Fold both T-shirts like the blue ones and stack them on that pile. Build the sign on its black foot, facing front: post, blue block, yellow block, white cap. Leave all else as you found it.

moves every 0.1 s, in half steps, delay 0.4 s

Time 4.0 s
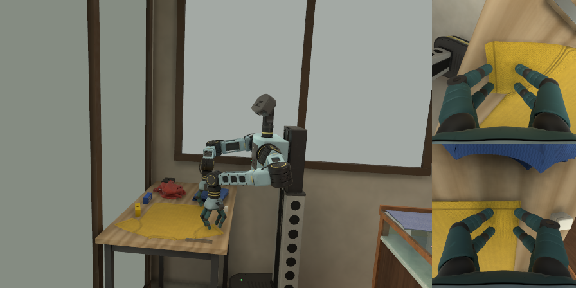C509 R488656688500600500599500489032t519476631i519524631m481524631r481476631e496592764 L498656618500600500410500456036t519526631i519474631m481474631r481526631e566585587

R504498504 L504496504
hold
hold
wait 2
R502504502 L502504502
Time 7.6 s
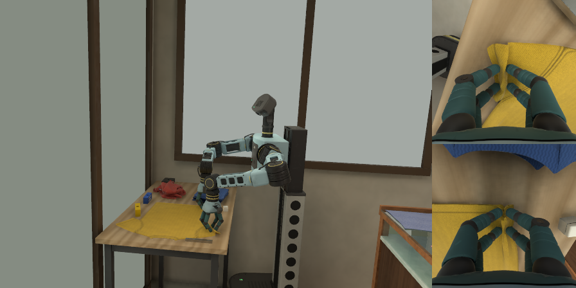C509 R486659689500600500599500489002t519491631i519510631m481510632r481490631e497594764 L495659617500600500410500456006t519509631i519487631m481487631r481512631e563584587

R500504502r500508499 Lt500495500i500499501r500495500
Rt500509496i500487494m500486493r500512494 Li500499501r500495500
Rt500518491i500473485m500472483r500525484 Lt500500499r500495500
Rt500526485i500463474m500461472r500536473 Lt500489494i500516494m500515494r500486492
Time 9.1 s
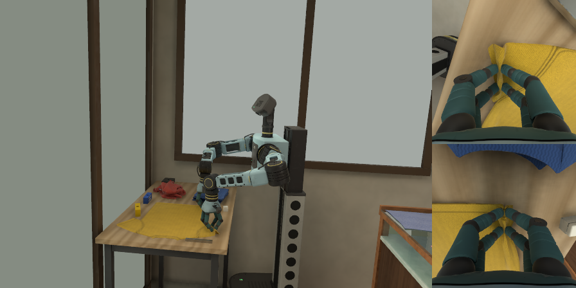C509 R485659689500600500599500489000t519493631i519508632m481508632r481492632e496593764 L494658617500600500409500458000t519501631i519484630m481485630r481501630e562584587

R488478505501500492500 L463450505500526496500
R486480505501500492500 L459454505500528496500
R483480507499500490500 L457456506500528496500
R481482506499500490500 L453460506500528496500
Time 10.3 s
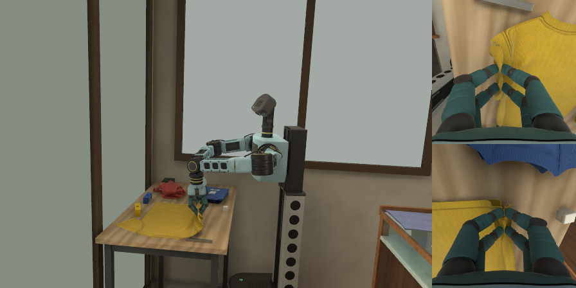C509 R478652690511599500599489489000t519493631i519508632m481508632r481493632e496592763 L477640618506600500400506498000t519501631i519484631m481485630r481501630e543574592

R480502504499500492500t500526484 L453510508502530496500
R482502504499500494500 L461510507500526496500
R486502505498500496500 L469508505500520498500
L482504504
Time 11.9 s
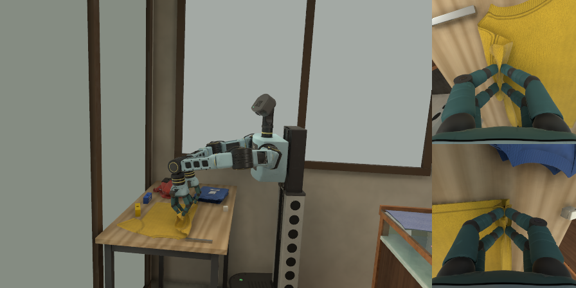C509 R471652691520598498597480490000t519493631i519509632m481508632r481493632e497593759 L461642620512599499406512531000t519501630i519484630m481485630r481501630e527573600

hold
R500500502500500498500 L496502504500504500500
R500502502500500496500 L488506505500510498500
R498504504498500496500 L477512506502516498500
R496504504499500494500 L469516505502520496500
R494506505499500494500 L465522507502524496500
R494506503499500494500 L463524507502524496500
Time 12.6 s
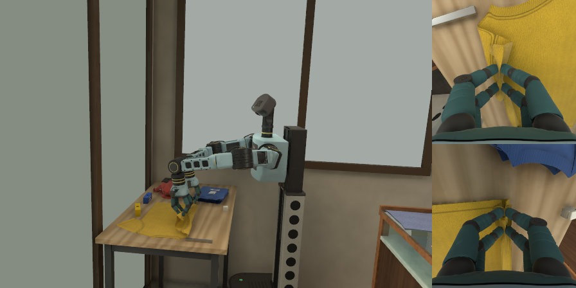C509 R471653691521598498597479490000t519493631i519509632m481508632r481493632e497593759 L460643620513599499406512532000t519501630i519484630m481485630r481501630e526573601

R494508503499500494500 L465526507502524498500
R494508503 L467528507502522498500
R494510505498500496500 L469530507502520500500
R496510504r500537472 L469532507502518500500
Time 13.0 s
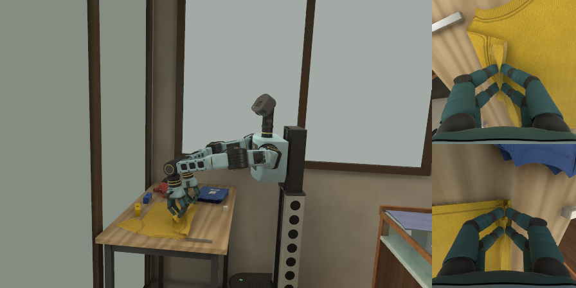C509 R470654692524597498596476490000t519493631i519509632m481508632r481493632e498593757 L455646620515599499411514543000t519501630i519484630m481485630r481501630e520574606

R496510504500502498500 L473532506502516500500
R498508502500500498500 L477530506500514500500
R498508504 L484524505500512502500
R498506504 L488520503500508502500
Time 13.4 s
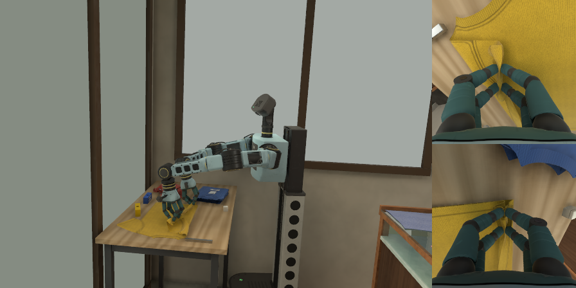C509 R468655692527596497596473490000t519493631i519509632m481508632r481493632e498594756 L450651621516599499416514552000t519501630i519484630m481485630r481501630e515577611

hold
hold
hold
hold
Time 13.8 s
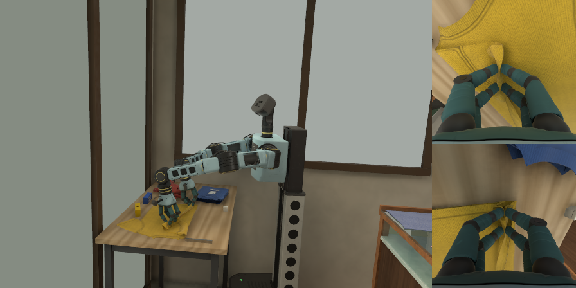C509 R467657692528596497595472490000t519493631i519509632m481508632r481493632e499595754 L446655622516599498420514558000t519501630i519484630m481485630r481501630e512580615

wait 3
R500500502500500502500i500462472 L500498504m500535478r500469474
R498500504500500504500t500516490i500473482m500472481r500526482 L497498506500500502500t499487490i500527485m500526486r500479484
R496498504499500506500t500497498i500497495m500496494r500502495 L495498508502502504500t499508499i500507497m500506497r500504497
R494498505501500508500t500483500i500515499m500515498r500484499 L495496508501502506500t499523501i500491501m500491501r500522501
R494498503501500508500t500480501i500519500m500519499r500481500 L495496508t500525501i500487501m500487501r500525501
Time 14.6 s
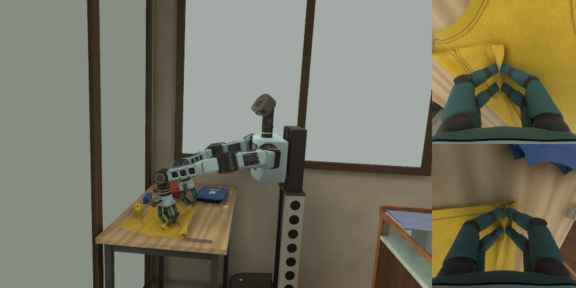C509 R467657692528596497596472490000t519493631i519509632m481508632r481493632e499595754 L446656622515599498420514559000t519501630i519484630m481485630r481501630e511581615

R494498503501502508500t500483501i500519501m500521501r500479501 L495496508499500506500t500520501i500486502m500485502r500524502
R492498503501502508500t500494501i500509501m500510501r500490501 L495496508499500506500t500507500i500493501m500493501r500511501
R492498505501500508500m500503500r500497500 L493496509501500506500r500502500
R492498505499500508500i500499500m500499500r500501500 L493496509501500506500
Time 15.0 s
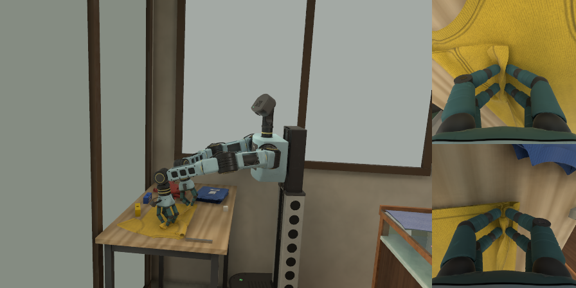C509 R466657692524597498596476490022t519479631i519518630m481518630r481482630e499595755 L444656622513599499420511559023t519520631i519481630m481481630r481517631e511581615

R492498503499500508500t500504499i500492499m500492499r500508499 L493498509t500499500
R490498503499500508500t500508498i500487497m500487497r500513497 L493498509499500506500
R486498505501500510500t500500499i500501500m500500501r500500501 L489498511499500506500
R477498506501500512500t500497501m500505501r500496501 L483496517501500508500
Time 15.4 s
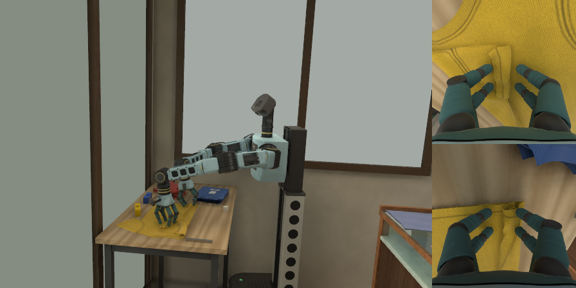C509 R464657692520598498597480489037t519473631i519527631m481527631r481473631e499594755 L443656623510599499420509559037t519527631i519474631m481474631r481527631e511581615

R469498505501500514500t500496501 L476494520501500510500
R465496507502500518500 L476492520501500512500
R465492507502500518500m500501500r500498500 L476486518501500512500
R469482507502500518500 L481476512501500510500
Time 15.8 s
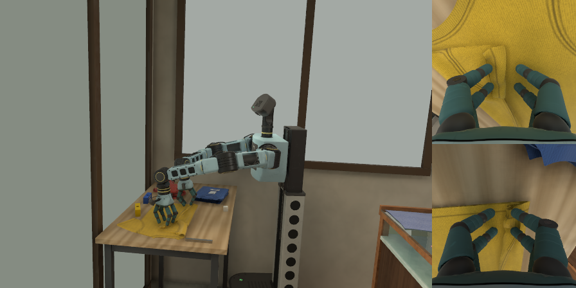C509 R461657693515599498598484489030t519476630i519522630m481523631r481477631e498594755 L441656625507600499420507559037t519526631i519474631m481474631r481526631e511581616

R477472506 L487466509
R484464505501500510500 L494460505
R490462503e498474498 L498458504
R494460503499500506500 L500456502
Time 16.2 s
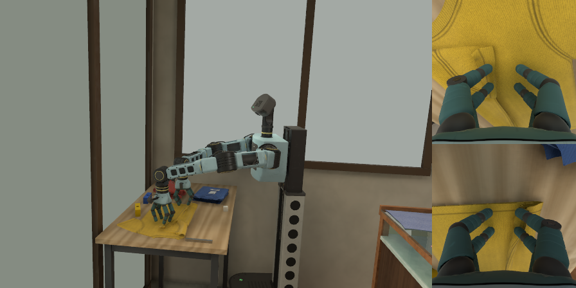C509 R456656693507600499599493489035t519474631i519526631m481526631r481474631e498592755 L437654627502600500419501559037t519526631i519474631m481474631r481526631e510580617

R498458504 L500456502
R500460504500500504500 L502458502
R502462502 L502460502
R502468502 L504468502
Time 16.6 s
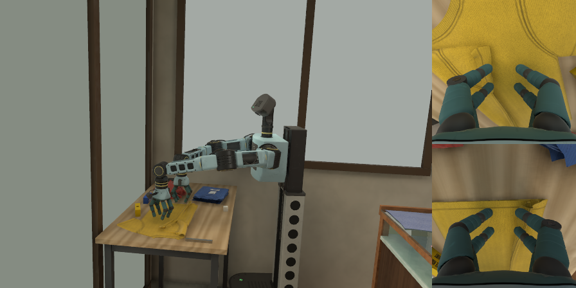C509 R453651693502600500599498489035t519474631i519526631m481526631r481474631e498589755 L435648628500600500419500559037t519526631i519474631m481474631r481526631e510578617

R502476502 L502474502
R502486502
R502492502 L502490502
hold
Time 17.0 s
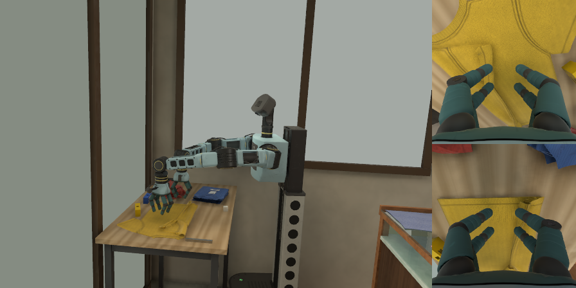C509 R453645694501600499599499489035t519474631i519526631m481526631r481474631e497586757 L435643628500600500419500559037t519526631i519474631m481474631r481526631e511576617

hold
hold
hold
R504498504 L504498502
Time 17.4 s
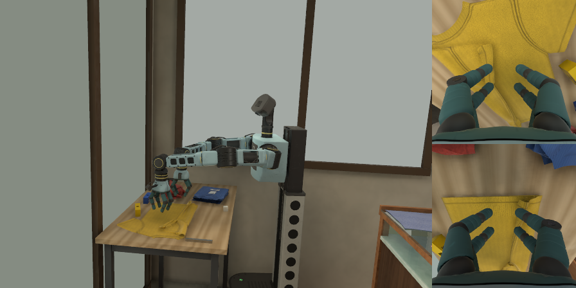C509 R452643694501600500599499489035t519474631i519526631m481526631r481474631e497585756 L435641628500600500419500559037t519526631i519474631m481474631r481526631e511575617

L506498504 B500501500
R505498506 L505498506 B501502500
R505498508 L505498506 B501503499
R505500510 L505498508 B501504499
R507500513 L507498511 B502505499
R509498513 L511498513 B502505499
R509498515 L511498513 B502506499
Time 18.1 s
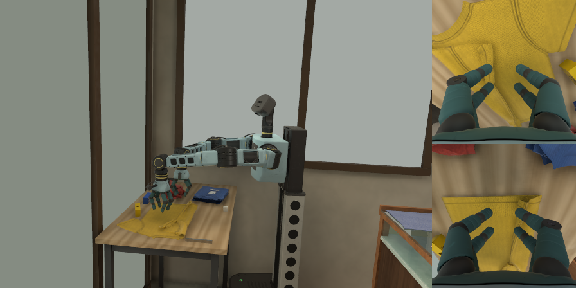C509 R453643693501600500599499489035t519474631i519526631m481526631r481474631e497585757 L435641628500600500419500559037t519526631i519474631m481474631r481526631e511575616

R509498517 L511498515 B502507499
R510498519 L513496517500498500500 B503508498
R510500519500498500500 L512498519 B503508498
R510500523 L512498521 B503509498
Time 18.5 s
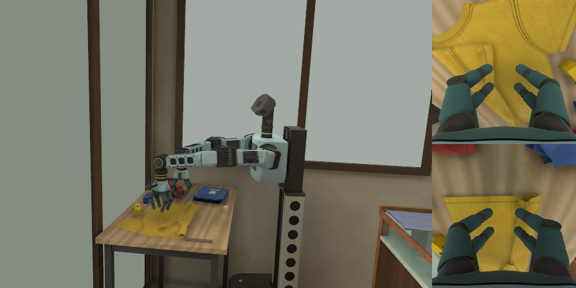C509 R452643693501600500599499489035t519474631i519526631m481526631r481474631e496585757 L435641628500600500420500560037t519526631i519474631m481474631r481526631e510575613

R512500525 L514498525 B503510498
R512498525 L516498525 B504510498
R514498525 L516498525e500492502 B504511498
R512498527500498500500 L516498527500498500500 B504512498
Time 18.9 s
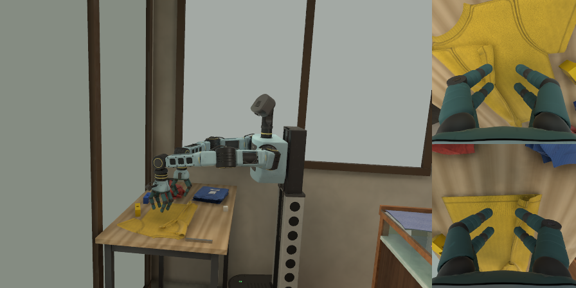C509 R452643693500600500599500489035t519474631i519526631m481526631r481474631e494585758 L435641627500600500419500559037t519526631i519474631m481474631r481526631e509574609

R514500529 L516498527 B504512498
R515498531 L520498528 B505513498
R515500533 L520498530 B505513497
R515500533500498500500 L519498532500498500500 B505514497
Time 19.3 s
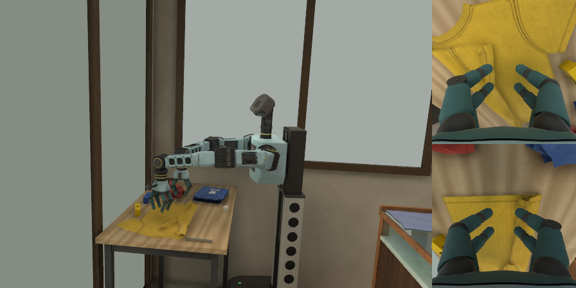C509 R452643693500600499599500489035t519474631i519526631m481526631r481474631e492585759 L435641627500600500420500560037t519526631i519474631m481474631r481526631e507573605

R515500533 L519500534 B505514497
R517498536 L521498536 B505515497
R517498536 L521498536500498500500 B505515497
R519498538500498500500 L521498536 B505516497
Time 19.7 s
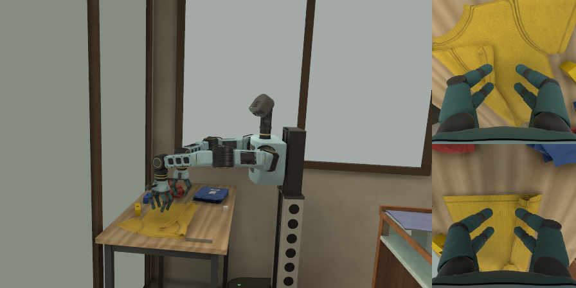C509 R452643693500600500599500489035t519474631i519526631m481526631r481474631e491586760 L435641627500600500420500560037t519526631i519474631m481474631r481526631e505572599

R519498538e505496537 L523498536 B506516497
R519498538e507492539 L523498536502498500500 B506516497
R517500538 L523498538 B506516497
R519500540500498498500 L523498538 B506517497
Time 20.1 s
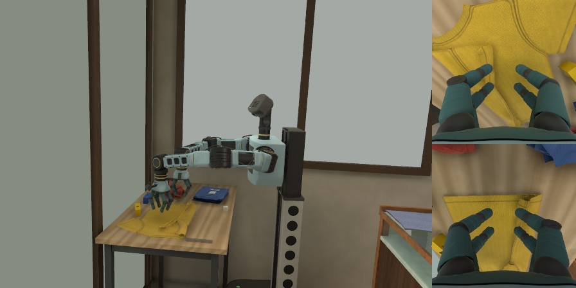C509 R452643693500600499599500489035t519474631i519526631m481526631r481474631e490586760 L435641627500600500420500559037t519526631i519474631m481474631r481526631e503571593

R519498542 L523498538500498500500 B506517496
R519498540 L523498538 B506517496
R519498540500498500500 L523498538500498500500 B506517497
R519500542 L523498540500498500500 B506517497
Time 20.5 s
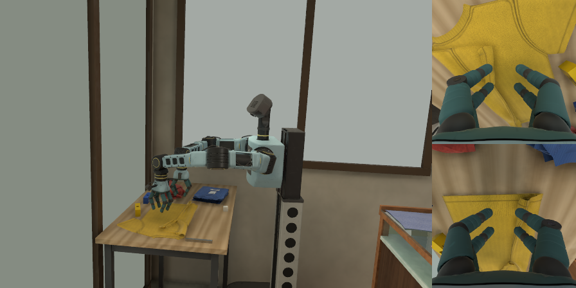C509 R452643693500600499599500488035t519474631i519526631m481526631r481474631e489585761 L435641627500600500420500559037t519526631i519474631m481474631r481526631e499571587

R519500540502498500500 L523500538 B506517497
R519500540 L523500540500498500500 B506517496
R519500540500496500500 L523498540 B506517497
R519498540 L523498538500498500500e493490515 B506517497
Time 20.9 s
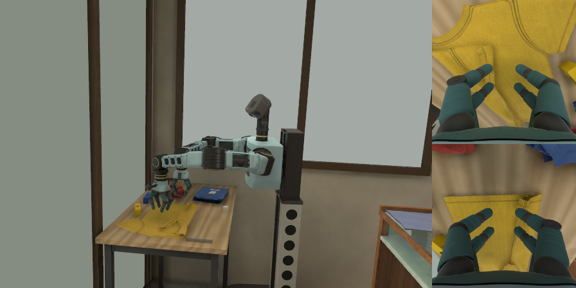C509 R452643693500600499599500489035t519474631i519526631m481526631r481474631e489585761 L435640627500600500420500559037t519526631i519474631m481474631r481526631e495570581

R519498540 L523498538 B506517497
R519498540 L523500536500498500500 B506516496
R519500538 L523500536 B505516496
R519500538502498498500 L523498536500498500500 B505516497
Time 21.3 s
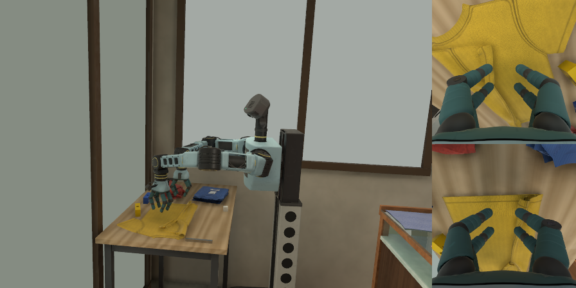C509 R452643693500600500599500489035t519474631i519526631m481526631r481474631e490585760 L435641627500600500420500560037t519526631i519474631m481474631r481526631e491570577

R519500538 L523498536 B505516497
R519498536 L521498534 B506515497
R517500534500498500500 L521500534500498500500 B505515497
R515500533 L519500534 B505515497
